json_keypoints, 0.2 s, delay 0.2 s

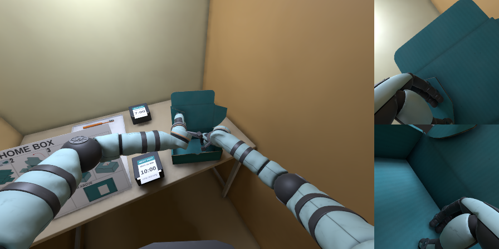R 593 -115 815, 1 0 -100, 95 32 1, 24, tips 17 21 105, 18 58 106, 3 58 106. L 628 3 958, 56 -10 -82, -82 -22 -53, 28, tips 13 -18 104, 18 -58 105, 3 -60 105. Base. Head -2 40. Camera 107 -4 1441, 73 -3 -69, -3 -100 0
{"right": {"points": [592.7, -115.4, 935.3, 572.9, -122.0, 815.1, 614.1, -108.1, 815.5], "thumb": [17.0, 21.4, 104.8], "index": [18.1, 57.6, 105.8], "middle": [3.5, 57.5, 105.6]}, "left": {"points": [560.4, 14.5, 1056.2, 608.3, -2.4, 944.9, 647.5, 8.0, 970.5], "thumb": [12.6, -18.2, 104.0], "index": [17.9, -57.6, 105.4], "middle": [3.4, -60.0, 105.3]}, "base": [0.0, 0.0, 0.000], "head": [-0.034, 0.695]}

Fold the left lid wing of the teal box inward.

{"right": {"points": [591.3, -114.4, 921.1, 572.0, -120.9, 801.0, 611.1, -107.8, 801.1], "thumb": [19.7, 23.1, 104.8], "index": [17.5, 57.2, 105.1], "middle": [3.5, 58.2, 105.1]}, "left": {"points": [580.0, 4.7, 1045.8, 633.5, -7.1, 936.1, 672.7, 3.1, 965.5], "thumb": [11.9, -18.0, 103.8], "index": [18.2, -60.5, 105.4], "middle": [3.5, -60.6, 105.4]}, "base": [0.1, 0.0, 0.000]}
